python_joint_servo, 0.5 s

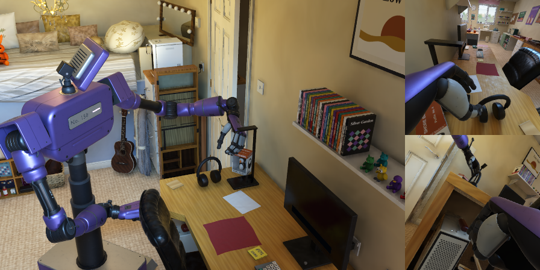R joints 24 7 -110 83 -64 -65 112, 356 242 568, 47 43 -77, 68 38 63, 0, tips 37 77 140, 31 82 217, 11 76 130, -17 70 116, -39 68 104. L joints 30 56 -5 70 103 -89 -21, 690 654 980, -27 -57 -78, -90 44 0, 62, tips 26 -38 218, 37 -126 220, 7 -126 219, -22 -127 213, -48 -131 191. Torso joints 520. Camera 1604 -1520 2245, -40 80 -44, 90 44 0
right.servo_j([0.419, 0.116, -1.918, 1.449, -1.126, -1.134, 1.960])
right.gripper.move(0.000)
right.move_thumb(0.037, 0.077, 0.140)
right.move_index(0.031, 0.082, 0.217)
right.move_middle(0.011, 0.076, 0.130)
right.move_ring(-0.017, 0.070, 0.116)
right.move_little(-0.039, 0.068, 0.104)
left.servo_j([0.527, 0.980, -0.096, 1.216, 1.794, -1.556, -0.374])
left.gripper.move(0.062)
left.move_thumb(0.026, -0.038, 0.218)
left.move_index(0.037, -0.126, 0.220)
left.move_middle(0.007, -0.126, 0.219)
left.move_ring(-0.022, -0.127, 0.213)
left.move_little(-0.048, -0.131, 0.191)
torso.move(0.520)

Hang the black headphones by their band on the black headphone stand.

right.servo_j([0.418, 0.116, -1.918, 1.448, -1.129, -1.135, 1.963])
right.move_index(0.030, 0.084, 0.218)
left.servo_j([0.493, 0.932, -0.031, 1.116, 1.894, -1.588, -0.480])
left.move_thumb(0.027, -0.038, 0.218)
left.move_index(0.037, -0.126, 0.219)
